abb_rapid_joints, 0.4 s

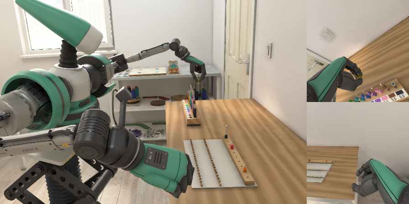R joints -32 87 51 98 118 -57 13, 512 -387 211, 2 60 -80, 100 -3 -1, 13, tips 15 27 124, 15 67 126, 6 44 74, -10 41 66, -21 39 60. L joints 103 97 -77 100 79 -68 21, 487 544 224, 6 0 -100, -96 -28 -6, 3, tips 15 -37 124, 23 -55 125, 5 -56 125, -11 -43 56, -22 -42 51. Torso joints 201. Base. Camera 603 -880 522, -24 93 -28, 97 24 -5
T_ROB_R: MoveAbsJ [-32.4,86.8,51.4,97.8,117.6,-56.9,13.5], vmax, fine, tool0;
T_ROB_R: g_MoveTo 13.4;
T_ROB_R: Set_thumb [15.3,26.9,124.3];
T_ROB_R: Set_index [15.4,66.7,125.6];
T_ROB_R: Set_middle [6.5,43.8,74.0];
T_ROB_R: Set_ring [-9.7,40.5,65.7];
T_ROB_R: Set_little [-21.3,39.1,59.5];
T_ROB_L: MoveAbsJ [103.4,96.8,-77.1,99.5,79.4,-67.5,20.6], vmax, fine, tool0;
T_ROB_L: g_MoveTo 3.0;
T_ROB_L: Set_thumb [15.1,-37.4,124.1];
T_ROB_L: Set_index [23.3,-54.8,125.3];
T_ROB_L: Set_middle [5.4,-56.0,125.5];
T_ROB_L: Set_ring [-10.5,-43.3,55.5];
T_ROB_L: Set_little [-22.2,-42.2,50.7];
Set_torso [200.7];
Set_base [0.0,0.0,0.0];

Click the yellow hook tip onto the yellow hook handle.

T_ROB_R: MoveAbsJ [-32.3,86.8,51.5,97.8,117.5,-57.0,13.6], vmax, fine, tool0;
T_ROB_R: Set_thumb [15.2,27.0,124.3];
T_ROB_R: Set_index [14.8,66.2,125.3];
T_ROB_R: Set_middle [6.4,43.7,74.0];
T_ROB_R: Set_ring [-9.8,40.6,65.6];
T_ROB_R: Set_little [-21.1,39.1,59.6];
T_ROB_L: MoveAbsJ [107.3,100.5,-80.1,89.3,79.0,-67.8,14.9], vmax, fine, tool0;
T_ROB_L: g_MoveTo 0.0;
T_ROB_L: Set_thumb [17.1,-54.1,118.2];
T_ROB_L: Set_index [21.1,-45.7,121.5];
T_ROB_L: Set_middle [5.3,-46.1,120.6];
T_ROB_L: Set_ring [-10.8,-43.6,55.3];
T_ROB_L: Set_little [-21.7,-42.1,50.6];
Set_base [-0.1,0.0,0.0];
